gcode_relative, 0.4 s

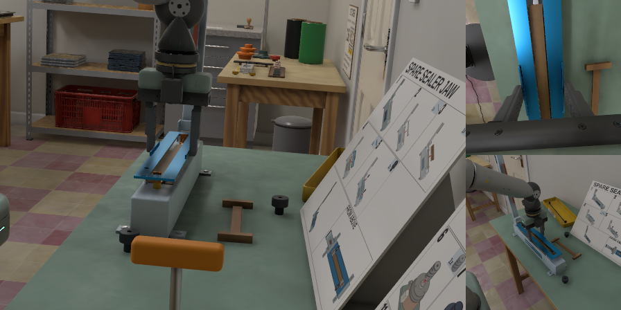R 456 40 94, 0 0 -100, 100 0 0, 58. Base. Camera 624 -1091 360, -6 97 -23, 99 8 7

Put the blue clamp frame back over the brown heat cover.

G91 G1 X0.2 Y0.0 Z-8.6 A0.0 B0.0 C0.0 S47.6
